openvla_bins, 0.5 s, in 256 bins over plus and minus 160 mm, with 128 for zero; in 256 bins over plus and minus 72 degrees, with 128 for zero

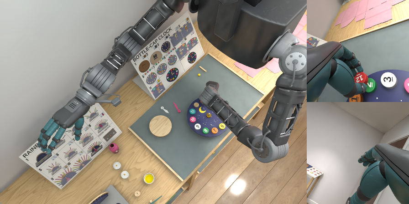R -267 122 836, -35 86 38, -49 18 -85, 96, tips 15 -12 123, 21 106 124, 4 106 125, -13 107 122. L 310 -34 1479, 7 42 91, -28 88 -38, 23, tips 15 -27 124, 23 -65 125, 5 -65 125, -10 -42 56. Base. Camera 1439, -8 -41 -91

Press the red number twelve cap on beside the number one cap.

128 128 128 128 128 128 255 128 128 128 128 128 128 128 128 128 128 128 128 104 139 127 134 158 196 23 127 128 129 128 128 128 128 128 128 128 127 127 128 128 128
